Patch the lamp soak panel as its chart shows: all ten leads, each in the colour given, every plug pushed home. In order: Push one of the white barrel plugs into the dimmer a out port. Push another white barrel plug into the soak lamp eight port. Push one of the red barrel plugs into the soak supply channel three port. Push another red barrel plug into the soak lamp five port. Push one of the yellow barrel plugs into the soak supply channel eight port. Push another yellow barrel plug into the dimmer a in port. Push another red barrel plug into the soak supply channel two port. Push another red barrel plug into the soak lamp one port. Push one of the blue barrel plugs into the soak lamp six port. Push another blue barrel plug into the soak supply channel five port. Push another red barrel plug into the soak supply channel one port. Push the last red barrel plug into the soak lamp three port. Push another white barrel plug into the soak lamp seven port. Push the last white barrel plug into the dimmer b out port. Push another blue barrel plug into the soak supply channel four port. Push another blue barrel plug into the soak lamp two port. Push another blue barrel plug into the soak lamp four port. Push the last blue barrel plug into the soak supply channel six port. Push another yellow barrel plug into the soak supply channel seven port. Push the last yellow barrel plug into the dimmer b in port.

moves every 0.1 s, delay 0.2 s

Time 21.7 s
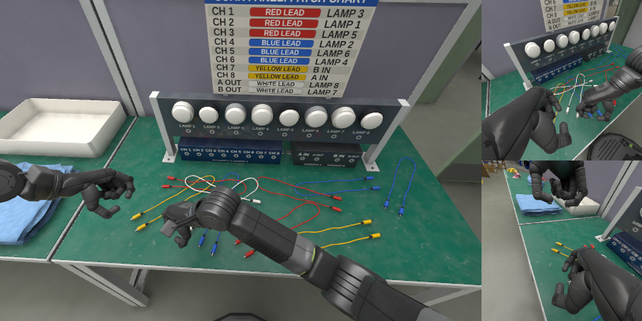C547 R455645311470592473435501576012t517527606i518566607m506543574r490540566l479539560e556624272 L432616317546586479468494405013t517473606i518434608m506457575r490460566l478461560e369583231 E500547

B543508488
B533507490
B521504494
hold
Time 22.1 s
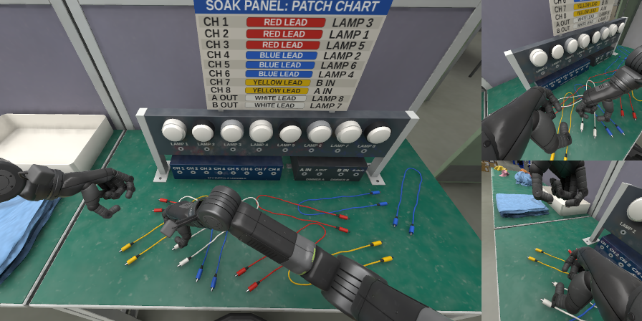C547 R456645310470591473435501576012t517527606i518566607m506543574r490540566l479539560e556624272 L432616317546586479468493405013t517473606i518434608m506457575r490460566l478461560e368583231 E500547

hold
hold
R501507498 B501500500
R501517500
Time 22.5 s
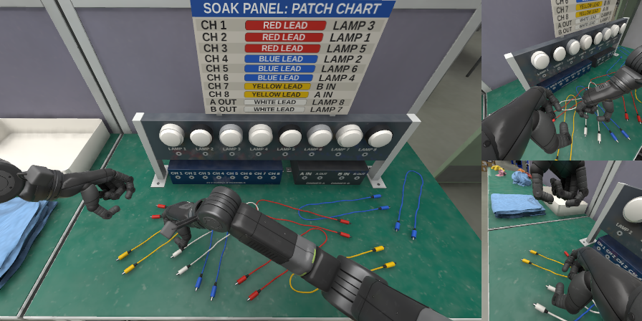C547 R455644310470592473435501576012t517527606i518566607m506543574r490540566l479539560e556624275 L432616317546586479468494405013t517473606i518434608m506457575r490460566l478461560e368583235 E500547

R501527499500500501500
R502531498
R502531496
R502528497
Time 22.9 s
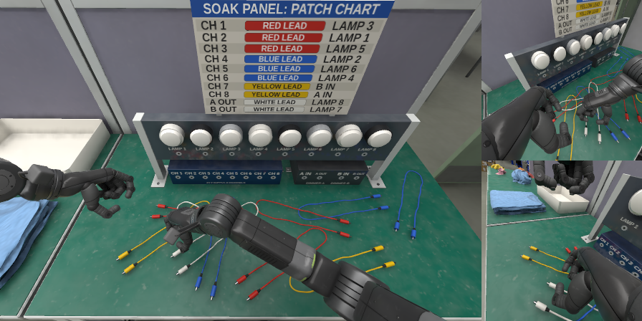C547 R455652310470591473434501576012t517527606i518566607m506543574r490540566l479539560e556625273 L432616318546586479468494405013t517473606i518434608m506457575r490460566l478461560e368583235 E500547

R501522498
R501518499
R501509500
R501503501
